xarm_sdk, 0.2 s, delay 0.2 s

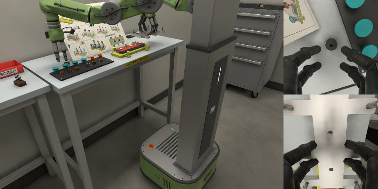R 370 -98 953, 0 -1 -100, -100 -6 0, 49, tips 19 -32 146, 18 33 146, -18 33 146, -18 -33 146. L 480 452 908, 0 0 -100, -91 42 0, 37, tips 18 26 147, 18 -27 147, -18 -26 147, -18 27 147. Base. Camera -509 877 1258, 60 -62 -51, -72 -69 -2
right.set_servo_cartesian([370.0, -98.3, 952.6, -180.0, -0.7, -86.4])
right.set_gripper_position(332)
right.move_thumb(18.7, -32.5, 145.7)
right.move_index(18.4, 32.8, 145.9)
right.move_middle(-18.4, 32.7, 145.8)
right.move_ring(-18.4, -32.7, 145.7)
left.set_servo_cartesian([480.2, 451.7, 908.2, 180.0, -0.1, -114.8])
left.set_gripper_position(248)
left.move_thumb(18.4, 26.2, 146.7)
left.move_index(18.4, -26.6, 146.6)
left.move_middle(-18.4, -26.5, 146.7)
left.move_ring(-18.4, 26.6, 146.6)
base.move(0.0, 0.0, 0.0)

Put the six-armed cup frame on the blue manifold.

right.set_servo_cartesian([373.0, 21.8, 953.8, -179.9, -0.3, -89.1])
right.set_gripper_position(230)
right.move_thumb(18.6, -5.4, 136.7)
right.move_index(18.4, -6.2, 130.9)
right.move_middle(-18.4, -5.3, 130.8)
right.move_ring(-18.4, 5.3, 131.7)
left.set_servo_cartesian([479.9, 452.1, 908.0, 180.0, -0.2, -114.8])
left.set_gripper_position(247)
left.move_index(18.4, -26.6, 146.7)
left.move_middle(-18.4, -26.8, 146.8)
base.move(-0.2, 0.2, 0.0)
